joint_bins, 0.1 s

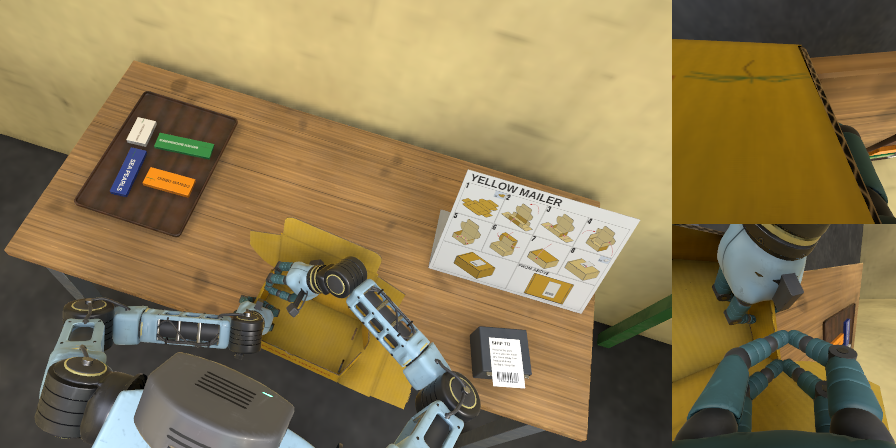R joints 53 28 -68 97 80 -59 -25, 451 62 937, 0 67 -74, 15 73 66, 0, tips 19 -1 129, 19 10 130, -19 4 130, -19 -7 130. L joints 33 33 -77 115 7 -89 -16, 415 93 823, 52 10 -85, 0 99 12, 4, tips 18 13 129, 19 -7 125, -19 -8 126, -19 12 130. Torso joints 742. Base. Camera 20 -93 2085, 48 6 -88, 30 -95 10

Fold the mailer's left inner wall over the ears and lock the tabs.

127 122 126 121 124 131 126 0 128 126 129 128 131 129 128 131 129 128 125 129 128 128 128 128 128 128 128 0 128 128 128 128 127 129 128 129 128 128 128 128 128 128 128 128
